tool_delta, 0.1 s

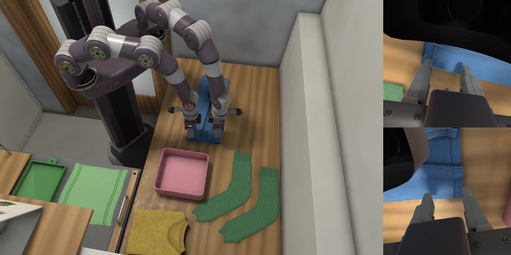R -11 1104 729, 1 100 0, -7 0 -100, 45. L 113 1102 728, 0 100 0, 8 0 100, 45. Base. Camera 1957, -1 83 56, 100 1 0

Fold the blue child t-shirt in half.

R497499502500500506500 L501487503501500506500 B500500500
